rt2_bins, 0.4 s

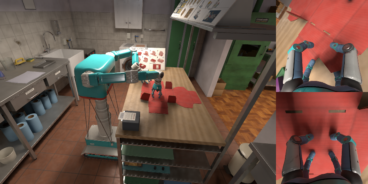R 566 -47 15, 0 1 -100, -70 71 1, 60, tips 0 -37 123, 37 0 123, 0 36 123, -37 0 123. L 480 173 36, 68 -26 -69, -24 -96 12, 60, tips 0 36 123, 36 0 123, 0 -37 123, -36 0 123. Base. Camera 479 -1111 688, -7 85 -52, 100 10 3

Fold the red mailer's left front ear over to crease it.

0 128 128 128 128 128 128 127 128 128 128 128 128 128 128 128 128 128 128 128 131 126 150 115 142 139 134 128 128 128 128 128 128 128 128 128 127 128 128 128 128 128
